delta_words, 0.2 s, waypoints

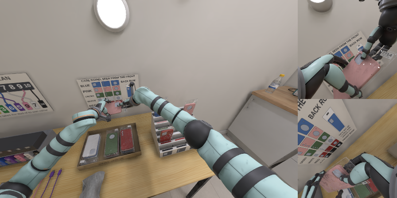R -177 383 475, -96 29 -2, 23 79 56, 7, tips 13 28 105, 20 47 106, 6 47 105. L -243 392 462, 14 81 56, 17 54 -82, 76, tips 12 4 104, 19 -84 105, 3 -85 106. Base. Head 6 32. Camera 674, 0 57 82, 100 0 0

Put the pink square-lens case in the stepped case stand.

R right 0 close 7t501513496i498492497m499494497 L right 0 tipaway 0 close 1t500501500i500499500m500499500 B500500500 E500501
